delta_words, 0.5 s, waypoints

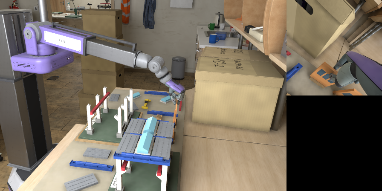R 184 526 1181, 0 100 0, 98 0 -19, 0, tips 15 40 122, 17 56 121, 7 32 71, -8 28 64, -17 31 56. Base. Camera 673, 1 38 92, 100 -2 0

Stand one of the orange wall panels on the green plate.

R left 77 up 41 away 4 tipnear 1t502517492i502487495m500500500r500500500l501500501
